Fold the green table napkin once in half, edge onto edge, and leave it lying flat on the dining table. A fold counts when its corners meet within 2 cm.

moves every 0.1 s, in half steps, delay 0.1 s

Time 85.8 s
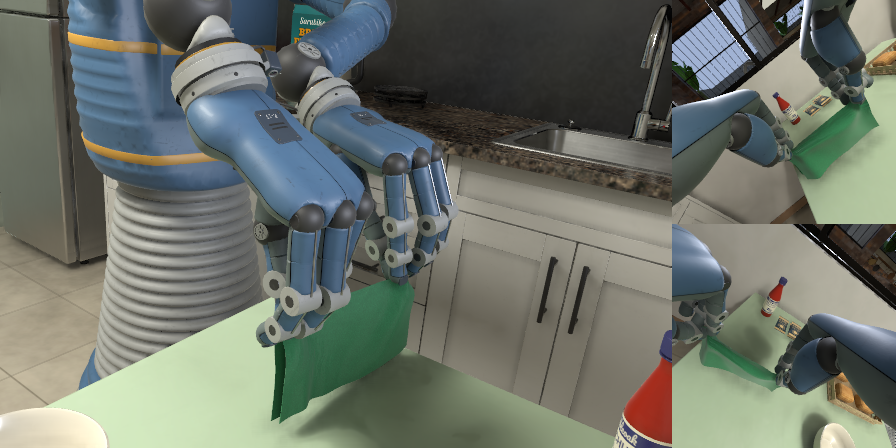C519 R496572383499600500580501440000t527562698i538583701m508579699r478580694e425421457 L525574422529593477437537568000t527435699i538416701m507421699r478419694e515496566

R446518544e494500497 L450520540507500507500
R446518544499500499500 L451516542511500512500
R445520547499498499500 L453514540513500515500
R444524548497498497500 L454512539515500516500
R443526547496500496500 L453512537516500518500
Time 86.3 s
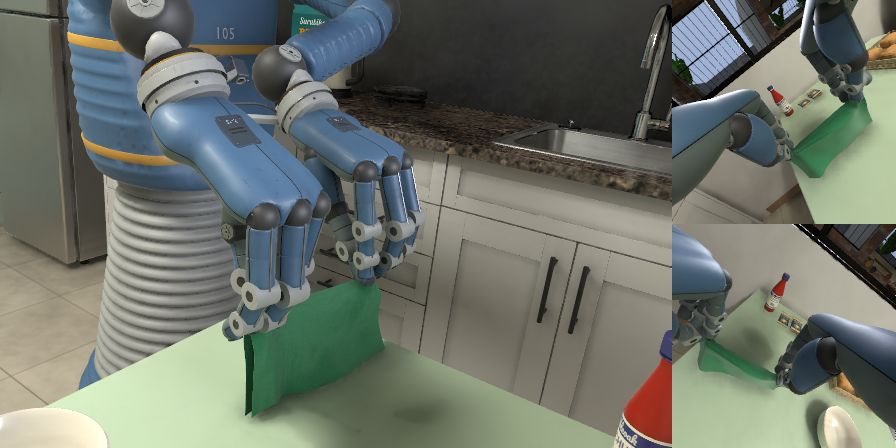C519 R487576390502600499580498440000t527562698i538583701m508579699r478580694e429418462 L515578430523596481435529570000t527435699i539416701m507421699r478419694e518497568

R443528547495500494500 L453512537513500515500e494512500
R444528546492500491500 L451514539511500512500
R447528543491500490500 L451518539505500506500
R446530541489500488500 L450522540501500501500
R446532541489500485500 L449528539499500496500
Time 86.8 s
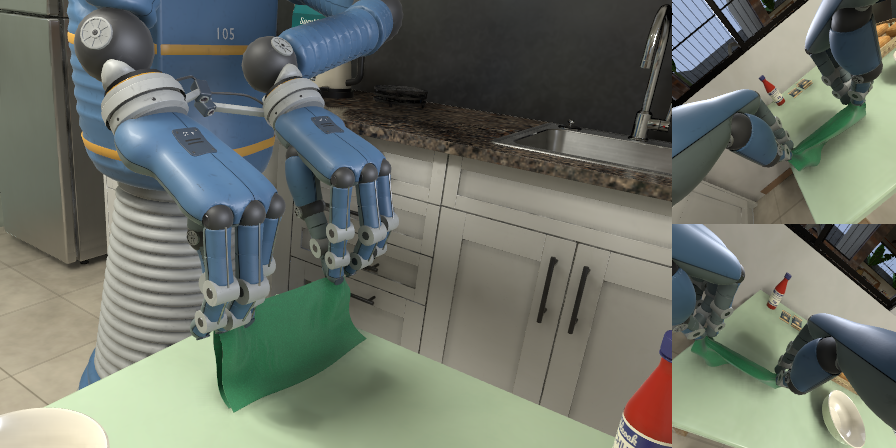C519 R477581398508599493579489440000t527562698i538583701m508578699r478580694e438421466 L506581436516598486433521571000t527435699i539416701m507421699r478419694e519499569

R447536540488500484500 L450532540495500491500
R447538540485500481500 L451536539492502488500e486534499
R449540539484500479500 L451536539489500485500e482540501
R449542539483500478500 L453540537489500483500
R452542536483500478500 L454542536488500481500
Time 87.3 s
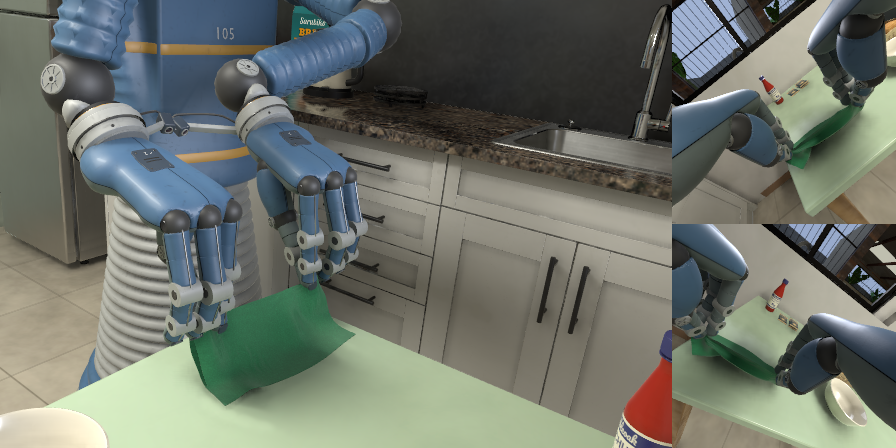C519 R468588404521596483577473442000t527562698i538582701m508578699r478580694e440432462 L497588443524595480435531570000t527435699i539416701m507421699r478419694e518504570

R456540532484500479500 L457540533489500483500
R462536527487500480500 L463536528492500485500
R472526520491498484500 L474526521493500490500
R479518516493498490500 L485516516496500493500
L491508511
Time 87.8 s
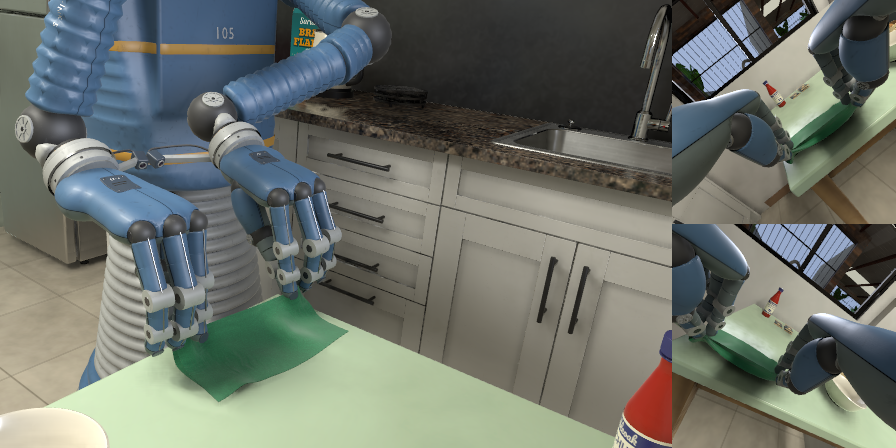C519 R462595408533591474573458445000t526562698i538582700m508578698r478580694e437446453 L491595447533591473439542567000t527435699i539416701m507421699r478419694e514510569

R495502507
hold
hold
hold
R500488500501500501500 L501490501
R503478497503500503500 L503480500
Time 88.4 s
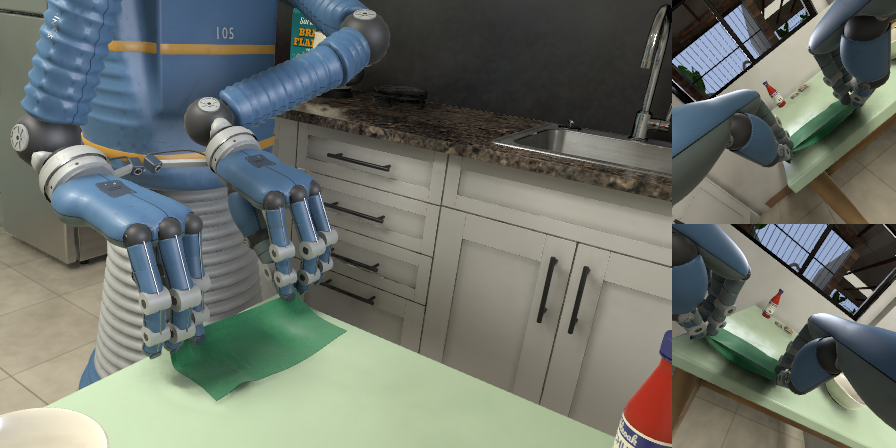C519 R461596409533591474573458445000t526562698i538582700m508578698r478580694e437447453 L491595448533591474439542567000t527435699i539416701m507421699r478419694e514510569

R510458493507500507500 L509460498499500499500e503490497
R519440488509500513500 L516442494497500497500
R532422479513500518500e516400556 L526426484497498497500
R544412471515500522500 L537418475496496496500
R553412460517500525500 L548416467494492497500
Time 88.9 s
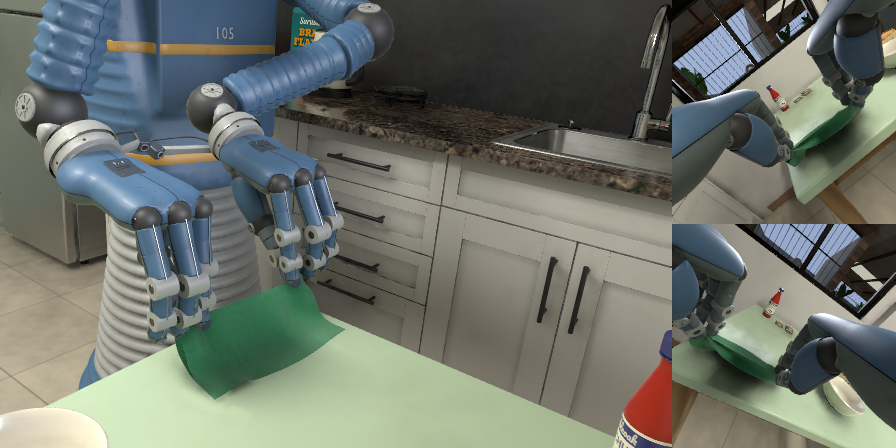C519 R465586406526595481576468443000t526562698i538582700m508578698r478580694e438432460 L494586445534590473439543566000t527435699i538416701m507421699r478419694e516505569

R562416455517500525500 L556422460493490498500
R566426448517500525500 L562430455492488500500
R573434444516502523500 L567440449489486499500e482488486
R576446441516502523500 L570452447489486499500
R576456441513502523500 L572462448489486499500
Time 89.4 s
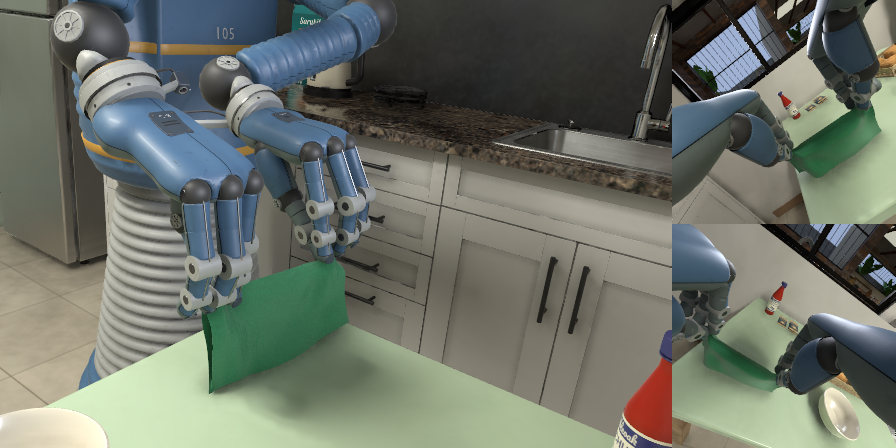C519 R477574397510599494579489440000t526562698i538583701m508578699r478580694e435416468 L506574436537589472434546559000t527435699i538416701m507421699r478419694e515500567

R572466442511500517500 L569474451489488499500
R565476446505500512500e440524443 L563480453489488499500
R560482450503500506500e467538452 L559486457489490499500
R559488452e517550477 L557492459490492498500
R559494455e548556494 L558496460492496497500e457520482
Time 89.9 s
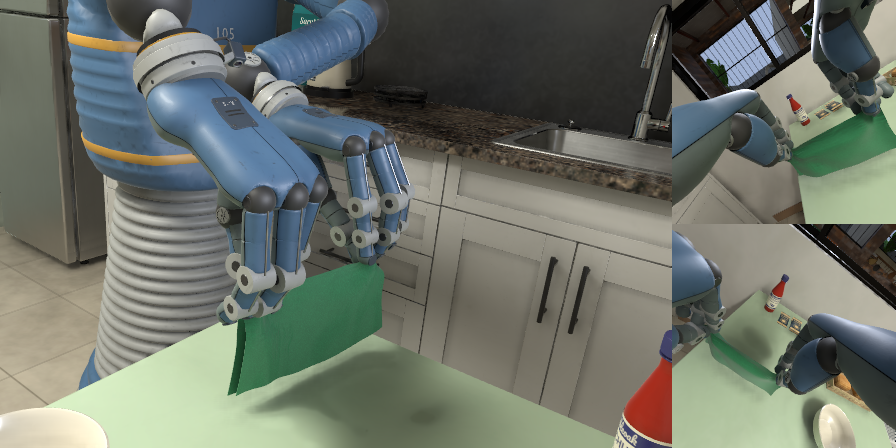C519 R490570386499600501580501440000t526562698i538583701m508579699r478580694e425417460 L519570425539587470429549551000t527435699i539416701m507421699r478419694e511499564

R551498464e557556500 L550498465493498495500e459536488
R539502475e544550498 L539500475e463550495
R520502487e527540494 L523500487e472546499
Re515530492 Le477534499
R501498501
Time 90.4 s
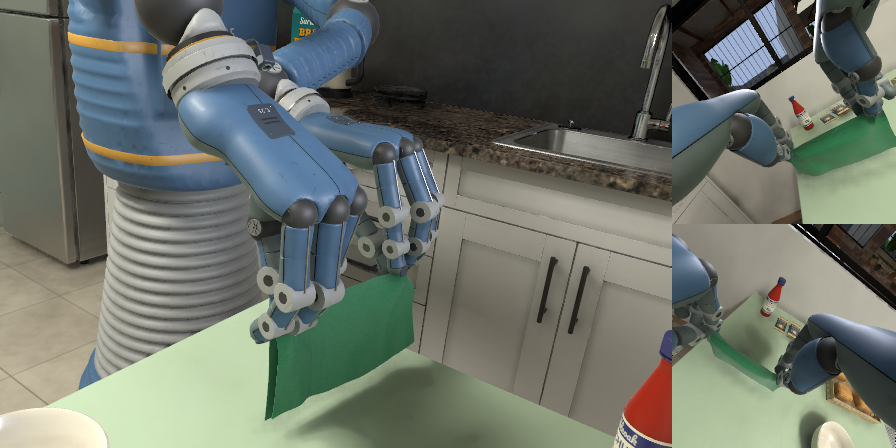C519 R496571381499600501580501440000t526562698i538583701m508579699r478580694e432422461 L525571420540587469429550550000t527435699i539416701m507421699r478419694e507505563

hold
hold
hold
hold
hold
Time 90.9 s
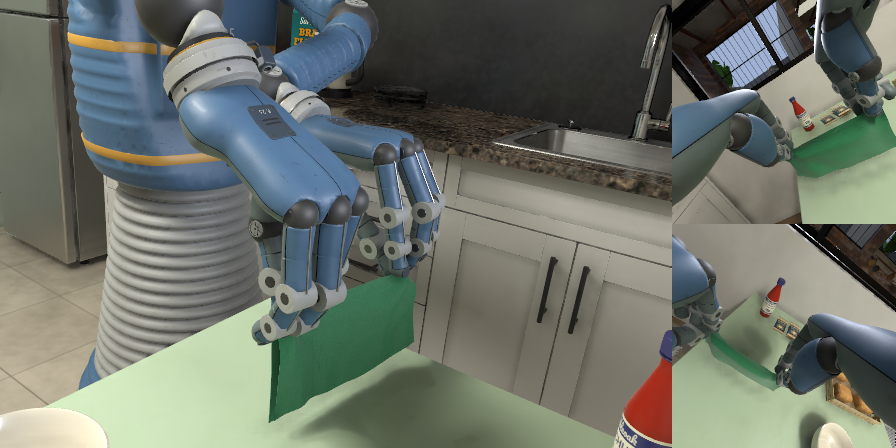C519 R497571381500600501580500440000t526562698i538583701m508579699r478580694e431422461 L526571420540586468430551550000t527435699i539416701m507421699r478419694e507506564

R496496504
hold
hold
R497496503
hold
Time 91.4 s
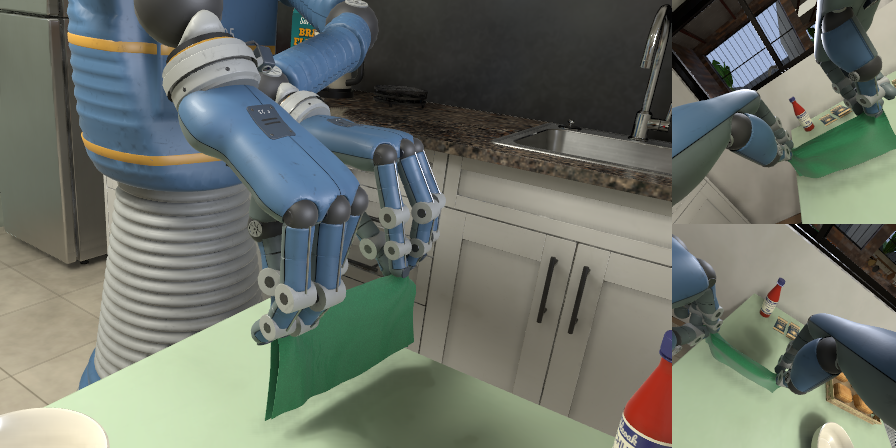C519 R497571381500600501580500440000t526562698i538583701m508579699r478580694e431422461 L525571420540586468430551550000t527435699i539416701m507421699r478419694e507506564

hold
hold
hold
L500496506
hold
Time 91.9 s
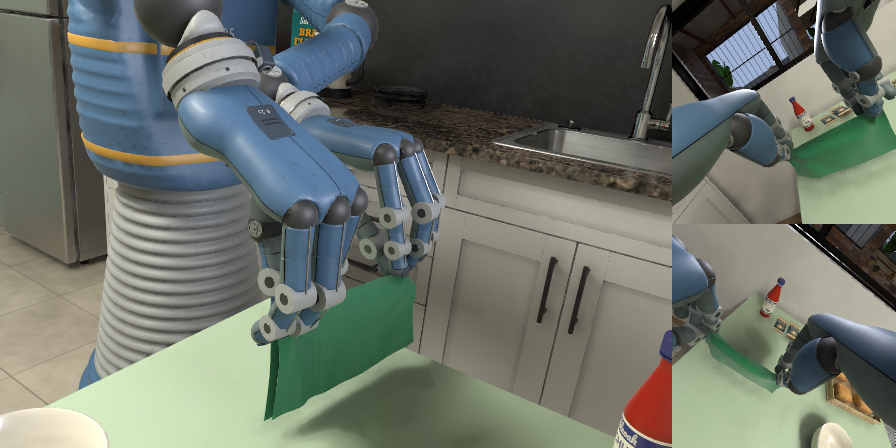C519 R497571381500600501580500440000t526562698i538583701m508579699r478580694e431422461 L525571420540586468430551550000t527435699i539416701m507421699r478419694e507506564

hold
R493498507 L497498508
R488498511 L491502511
R479502519 L481508518
R469506525e480506481 L473514524
R460514534e470506476 L465522532
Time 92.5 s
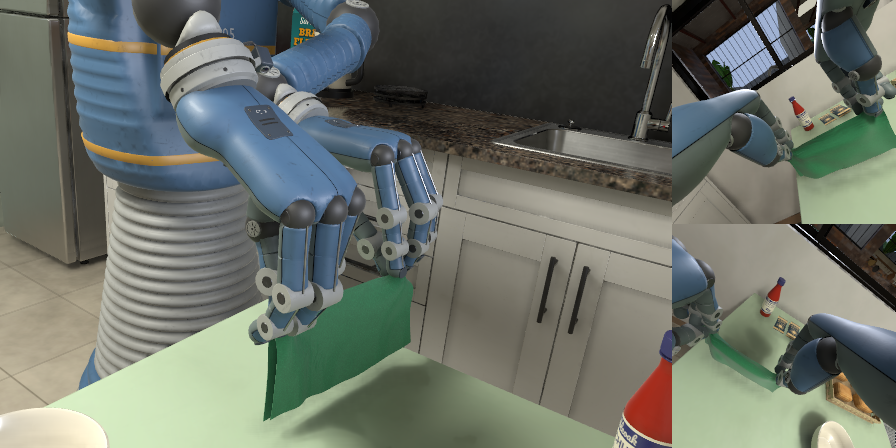C519 R495571382500600500580500440000t526562698i538583701m508579699r478580694e429421460 L524572421540586468430551550000t527435699i539416701m507421699r478419694e508506564

R453518537e473504479 L456526538
R450522543e495508491 L453530540501500499500
R448526544499500499500e522510507 L451530542
R448530547497500497500e543516518 L454528542
R448534547496500496500e549524518 L454528542501500499500
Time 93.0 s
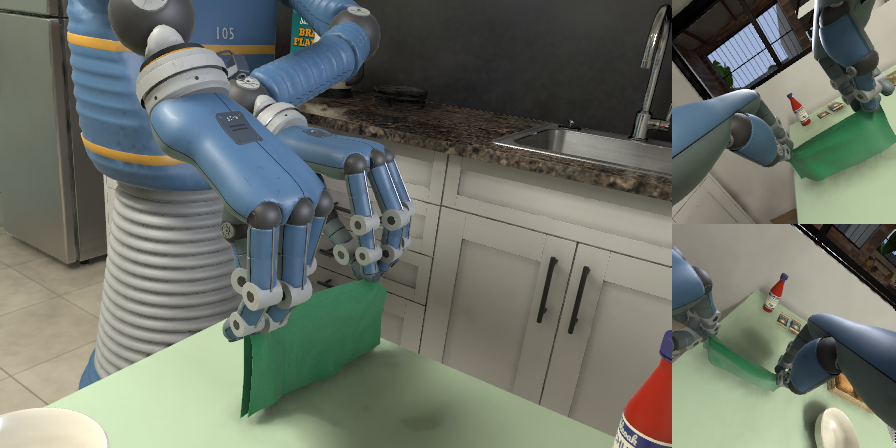C519 R487575388501600500580499440000t526562698i538583701m508579699r478580694e429419461 L516577428541585467431552550000t527435699i539416701m507421699r478419694e509510567

R448538544495500494500e548532514 L456528540
R450538543493500493500e542538508 L454528539
R450538540492500491500 L454526536500500500500
R450540540491500490500 L456528538500498500500
R451540539489500488500 L456532538
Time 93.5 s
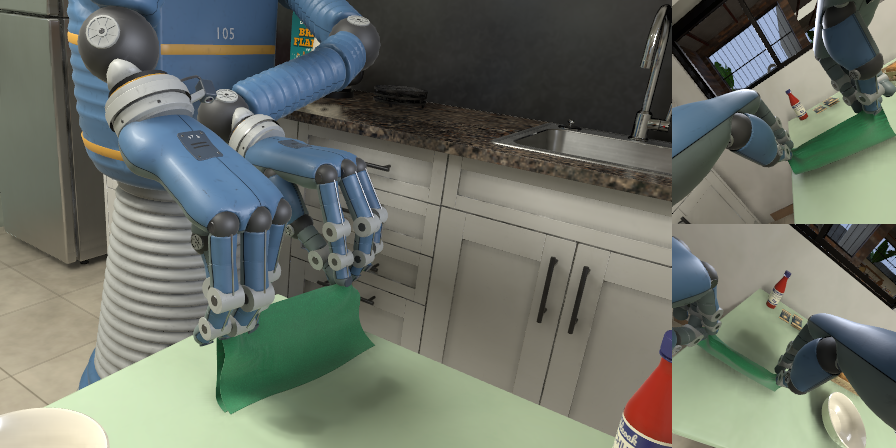C519 R478582395507600495579491440000t526562698i538583701m508578699r478580694e438423465 L507583435541585467431553550000t527435699i539416701m507421699r478419694e509515568

R453540540489500488500 L456534538e477532502
R450540540489500485500 L454534536500500497500e476534503
R450538540489500485500 L456536538
R449538542487500482500 L454536539
R449536542485500481500 L456532538
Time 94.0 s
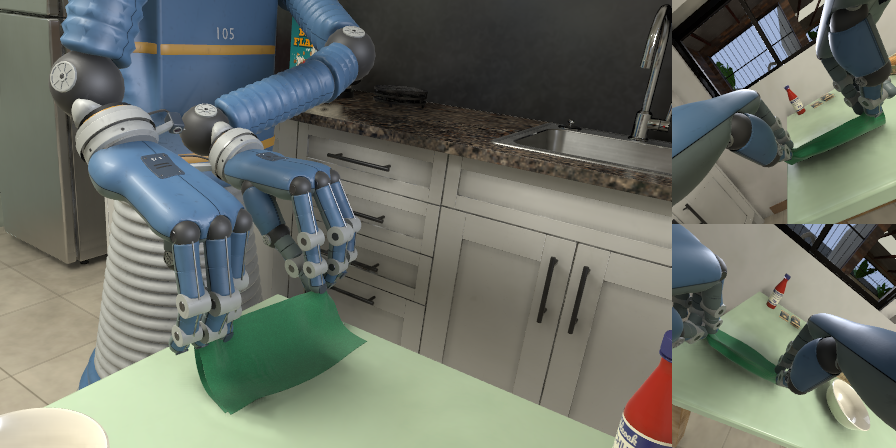C519 R470589402516598487578479441000t526562698i538583701m508578699r478580694e441432463 L499590441542584466432554549000t527435699i539416701m507421699r478419694e506520570

R450532540485500481500 L457528536
R454526536487500482500 L462522532
R466518528491498487500 L469514525
R475512520493498490500 L479508519500500500500
R487504512 L490504512
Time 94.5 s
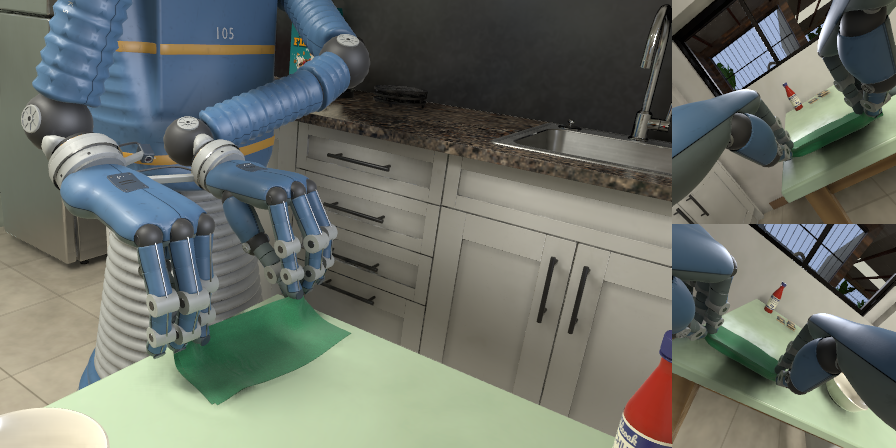C519 R462595408527593477574465443000t526562698i538583701m508578699r478580694e439443456 L491595447542584466432554549000t527435699i539416701m507421699r478419694e504523570

hold
hold
hold
hold
R500496503t503528489i498482493m500496497r500503500 Lt503470487i497518492m501505496r500498500
Rt502511495i499500499m500507500r499511500 Lt501489494i498499499m500494499r499490500
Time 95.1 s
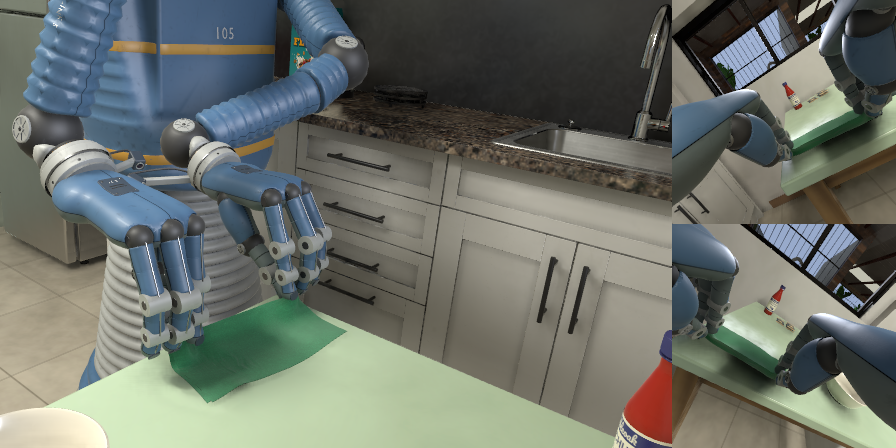C519 R461596409529593477574463444000t526562698i538583701m508578698r478581694e439444455 L491596448542584466432554549000t527435699i538416701m507421699r478419694e504524570

Rt500492499i499505497m499520501r500514500 Lt500511499i499488499m500486500r500486500
Rt500485500i500518500m500516500r500519501 Lt500520500i500484499m500479501r500481501
Rt500482501i500520501m500517501r501512500 Lt499523502i500484499m500482501r501488500
Rt500489501i500515501r500508500 Lt500512501i500491500r500492500
Rt500497500i500504499 Lt500503501i500498500m500497501
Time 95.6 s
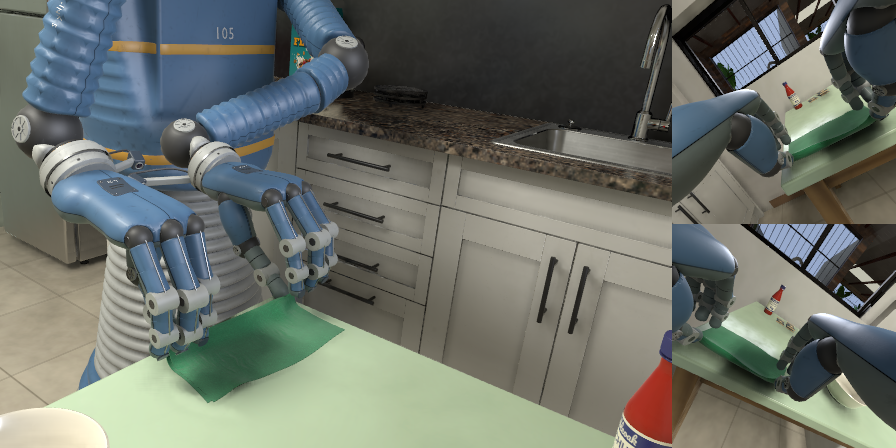C519 R461596409529593477574463444028t526547698i537602701m507600699r478601694e438444455 L491596448542584466432554549029t526453698i537397700m507398699r478399694e504524570

Rm500501500 Lt500499500
Rt500501500i500499500
hold
L498496504501500499500
R500496503501500501500 L498496504503504497500
R500492503505500506500 L498494504507510499500
R500490503509500510500 L498490504515518502500e531482507
